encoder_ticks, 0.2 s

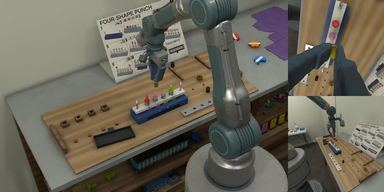R joints 10 17 112 1 50 90, 502 -78 180, 2 1 -100, 99 -17 2, 11. Torso joints 191. Base. Camera -482 761 1174, 60 -47 -65, -64 -77 -4
2157,2239,3325,2056,2613,3067,11,191,0,0,2048

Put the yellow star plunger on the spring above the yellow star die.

2191,2258,3355,2046,2569,3039,0,191,0,0,2048
